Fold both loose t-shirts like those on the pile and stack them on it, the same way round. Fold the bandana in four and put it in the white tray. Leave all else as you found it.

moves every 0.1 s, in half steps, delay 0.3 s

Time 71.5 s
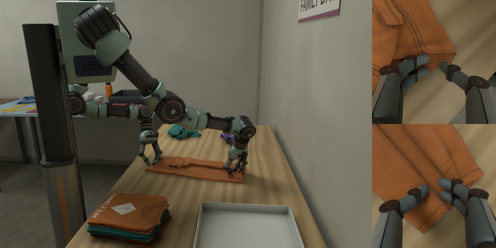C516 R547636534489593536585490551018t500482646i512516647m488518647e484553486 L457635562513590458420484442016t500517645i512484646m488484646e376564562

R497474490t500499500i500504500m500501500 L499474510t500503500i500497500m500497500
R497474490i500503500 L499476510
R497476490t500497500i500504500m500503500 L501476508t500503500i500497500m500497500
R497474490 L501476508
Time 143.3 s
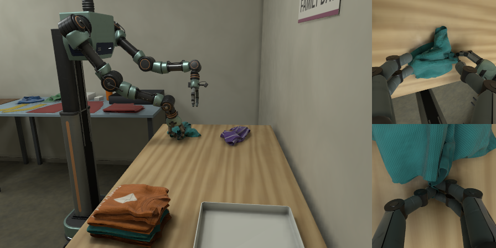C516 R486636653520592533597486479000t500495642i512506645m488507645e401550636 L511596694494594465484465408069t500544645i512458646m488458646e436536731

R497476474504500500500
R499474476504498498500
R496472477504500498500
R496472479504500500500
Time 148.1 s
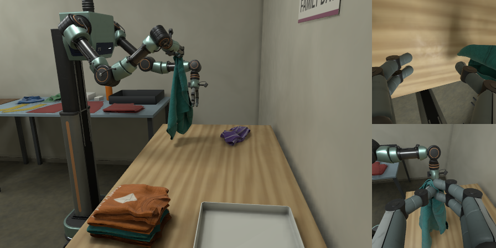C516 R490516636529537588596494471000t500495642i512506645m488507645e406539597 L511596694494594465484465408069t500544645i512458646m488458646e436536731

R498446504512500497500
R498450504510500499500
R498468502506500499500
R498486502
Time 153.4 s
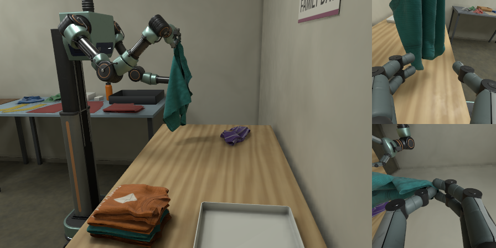C516 R490500637529526592513404524000t500496642i512506645m488507645e410534595 L485583679485528405401497515061t500539646i512462646m488462646e416553745

hold
hold
hold
L498498502500500498500
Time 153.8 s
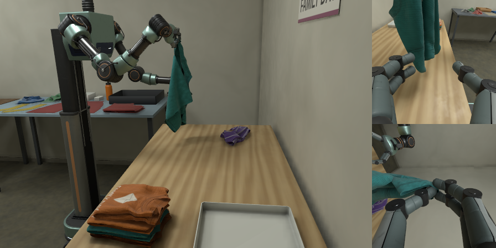C516 R490500637529527592511404525000t500496642i512506645m488507645e411534595 L485583680485527405401500515061t500539646i512462646m488462646e415553746

hold
hold
hold
hold
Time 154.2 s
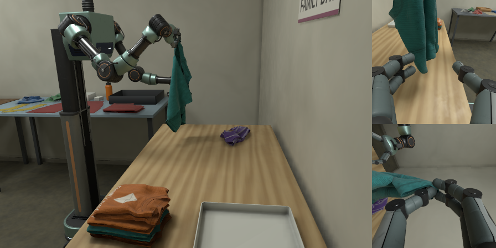C516 R490500637529527592511404525000t500496642i512506645m488507645e411534595 L485583680485527405401500515061t500539646i512462646m488462646e415553746

hold
hold
hold
hold
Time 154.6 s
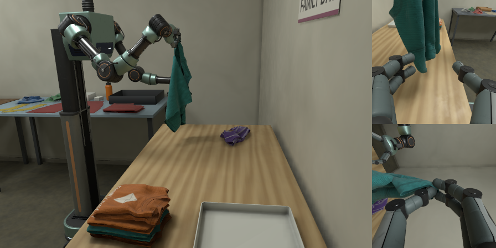C516 R490500637529527592511404525000t500496642i512506645m488507645e411534595 L485583680485527405401500515061t500539646i512462646m488462646e415553746

hold
hold
hold
R496498502499498494500
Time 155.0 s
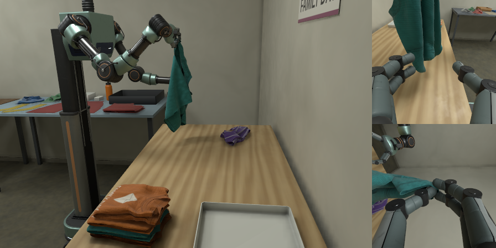C516 R490500637529527592511404525000t500496642i512506645m488507645e411534595 L485583680485527405401500515061t500539646i512462646m488462646e415553746

R496498502496496485500
R498498502494494479500
R498498500493494475500
R498498502491492471500
R496498502488490466500
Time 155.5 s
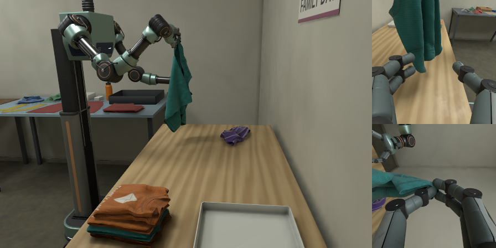C516 R490500637529527592507404526000t500496642i512506645m488507645e410534595 L485583680485527405401500515061t500539646i512462646m488462646e415553746

R496498502488488462500
R498496502488490461500
R498498502486488458500
R496498502486488458500
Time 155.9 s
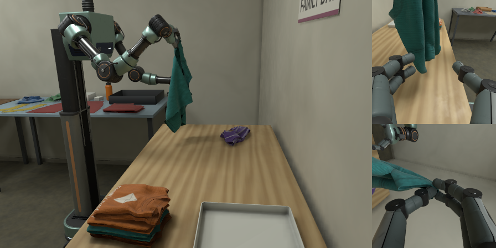C516 R490501637529527592485406532000t500496642i512506645m488507645e410534595 L485583680485527405401500515061t500539646i512462646m488462646e415553746

R496498500486488458500
R498498500486488458500
R498496502486488458500
R498496502486488460500i500485493
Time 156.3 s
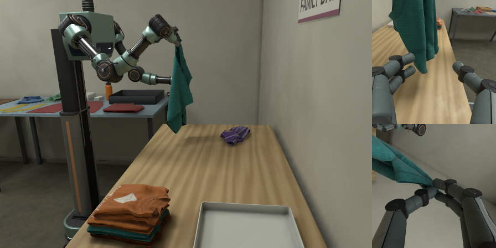C516 R490500637529526592456418538000t500496642i512506645m488507645e410534595 L485583680485527405401500515061t500539646i512462646m488462646e415553746

R496498502488490462500
R496498502490490465500
R496498502489492469500
R498498502491492473500
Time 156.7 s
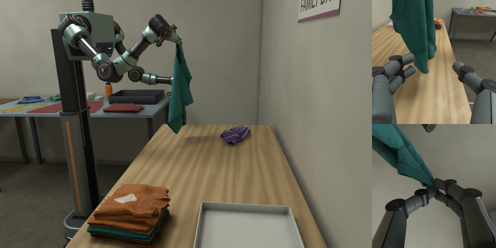C516 R490500637529527592432439540000t500496642i512506645m488507645e411534595 L485583680485527405401500515061t500539646i512462646m488462646e415553746

R498498502492494479500
R498498502494496483500
R498496502497498490500
hold
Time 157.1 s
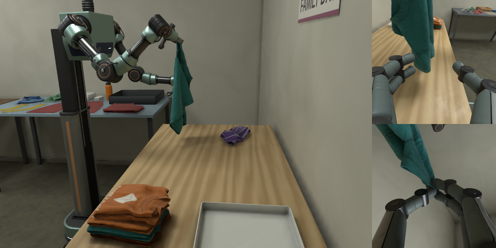C516 R490500637530527592417459539000t500496642i512506645m488507645e410534595 L485583680485527405401500515061t500539646i512462646m488462646e415553746

R496498500
hold
hold
hold
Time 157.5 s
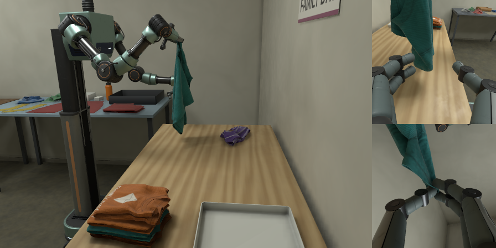C516 R490500637530527592414467538000t500496642i512506645m488507645e410534595 L485583680485527405401500515061t500539646i512462646m488462646e415553746

hold
hold
hold
hold
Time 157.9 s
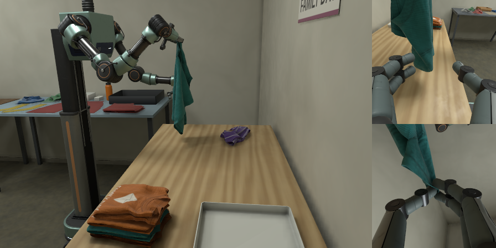C516 R490500637530526592414467538000t500496642i512506645m488507645e410534595 L485583680485527405401500515061t500539646i512462646m488462646e415553746

hold
hold
hold
hold
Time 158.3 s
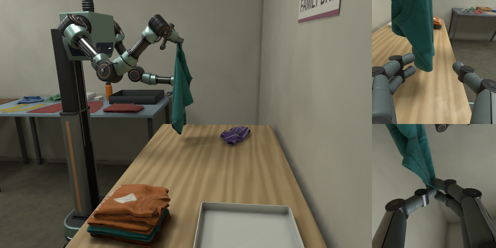C516 R490500637530526592414467538000t500496642i512506645m488507645e410534595 L485583680485527405401500515061t500539646i512462646m488462646e415553746

hold
hold
R496496504 L496498498498502500500
R496494504 L496498496496504502500
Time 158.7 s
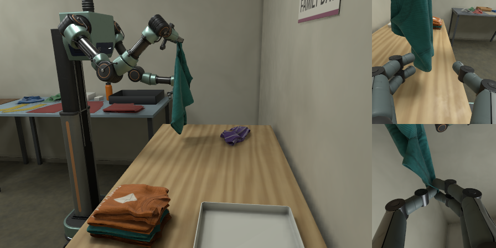C516 R490500637530527592414467538000t500496642i512506645m488507645e410534595 L485583680485527405401500515061t500539646i512462646m488462646e415553746

R493490505 L497500494496504502500
R489486507 L497500494496504502500
R487484509 L495500491496504500500
R487482509 L495498489496504500500
R485480510 L495498487496504502500
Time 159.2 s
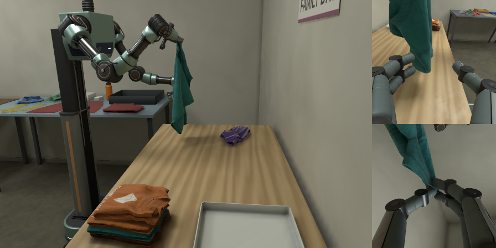C516 R489500637530527592414467538000t500496642i512506645m488507645e410534595 L485583679483525405401500517061t500539646i512462646m488462646e417553745

R485480510 L496498485496504502500
R487480511 L496498485496504500500
R487482509 L494498483496504500500t500499500i500501500m500501500
R487484509 L494500483496504502500
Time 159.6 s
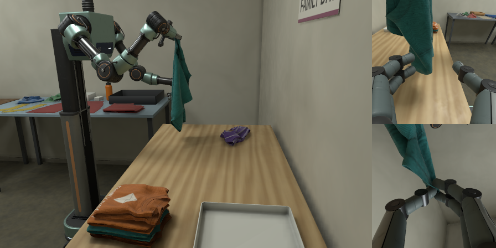C516 R487496639530527592414467538000t500496642i512506645m488507645e411534595 L484583676480522404402500520061t500539646i512462646m488462646e419551743

R487486509 L494500481
R491488507 L494498477498504500500t500496500i500503500m500503500
R493490505 L493498473498504500500t500499500i500501500m500501500
L491498471496504500500t500496500i500503500m500503500
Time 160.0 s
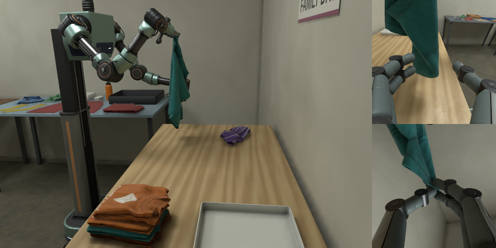C516 R485493640530527592414467538000t500496642i512506645m488507645e411533595 L484583673477519404403500523060t500539646i512462646m488462646e421550740

L491500471t500501500i500501500m500501500
L491498467498502502500
L493498467496504502500t500501500
L494498479
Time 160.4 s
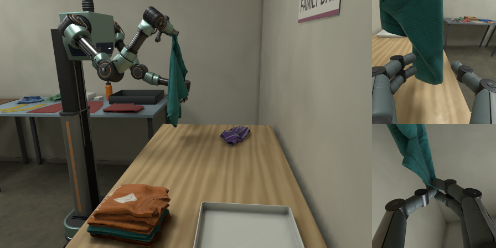C516 R484492641530527592414467538000t500496642i512506645m488507645e411533595 L483583667475517405403500526056t500537646i512464647m488464646e422549737

hold
hold
hold
R496498502
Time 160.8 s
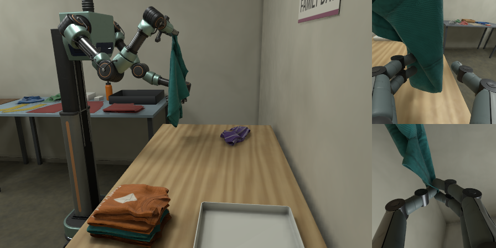C516 R484492641530526592414467538000t500496642i512506645m488507645e411533595 L482584661473514405404500528056t500537646i512464647m488464647e425547733

hold
hold
L498496504
hold
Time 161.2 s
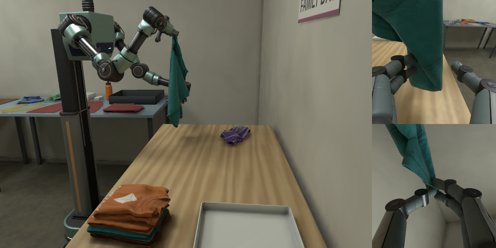C516 R484492641530527592414467538000t500496642i512506645m488507645e411533595 L481584661473515405404500528056t500537646i512464647m488464647e424547733

hold
R496498502
hold
hold
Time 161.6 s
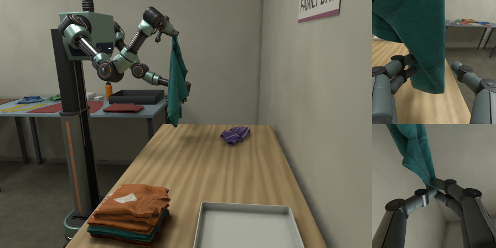C516 R484492641530526592414467538000t500496642i512506645m488507645e411533595 L482584661473515405404500528056t500537646i512464647m488464647e424547733

hold
hold
hold
hold
Lt500499500i500501500m500501500
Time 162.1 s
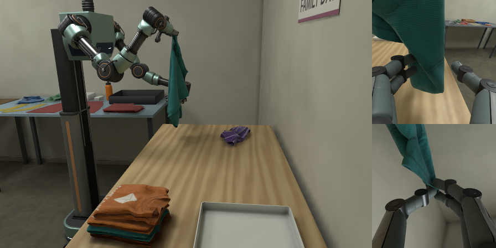C516 R484492641530526592414467538000t500496642i512506645m488507645e411533595 L482584661473515405404500528056t500537646i512464647m488464647e424547733

Lt500493499i500505499m500505499
Lt500498500i500501500m500501500
Lt500491498i500507499m500507499
Lt500498500i500503500m500503500
L498498500t500494499i500504500m500504500
Lt500501501i500500501m500500501
Lt500497500i500502500m500502500
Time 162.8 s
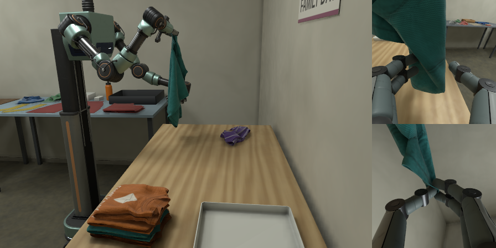C516 R484492641530526592414467538000t500496642i512506645m488507645e411533595 L482583661473515405404500528046t500531645i512468646m488468646e424547733

Lt500490498i500509499m500509499
Lt500500501i500501500m500501500
Lt500495499i500505499m500505499
Lt500503502i500499501m500499501
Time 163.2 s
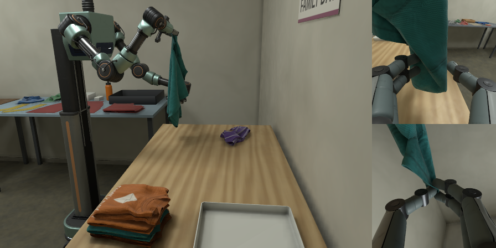C516 R484492641530526592414467538000t500496642i512506645m488507645e411533595 L482584661473515405404500528041t500529645i512470646m488471646e424547733

Lt500495499i500504499m500504499
Lt500491498i500507499m500507499
Lt500483494i500513496m500513496
L498496500t500481493i500515496m500515496
Lt500483493i500515496m500515496
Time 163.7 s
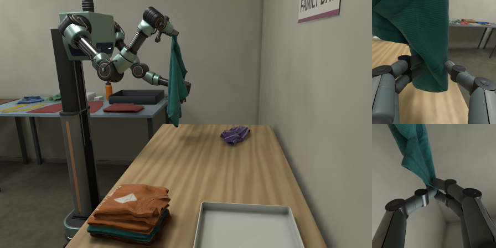C516 R484492641530526592414467538000t500496642i512506645m488507645e411533595 L482584661473515405404500528031t500524645i512476646m488476646e424547733

Lt500490497
Lt500497501i500505500m500505500
Lt500499501
L498498500t500500501i500503500m500503500
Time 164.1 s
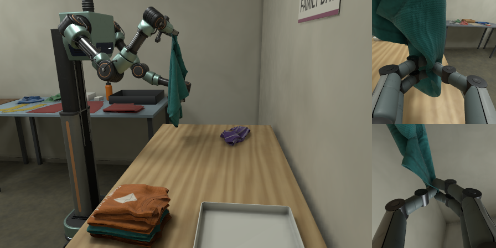C516 R484492641530526592414467538000t500496642i512506645m488507645e411533595 L482583661473515405404500528000t500506638i512489642m488489642e424547733

Lt500496500i500506499m500505499
Lt500497500i500505499
hold
Lt500490496i500510496m500510496
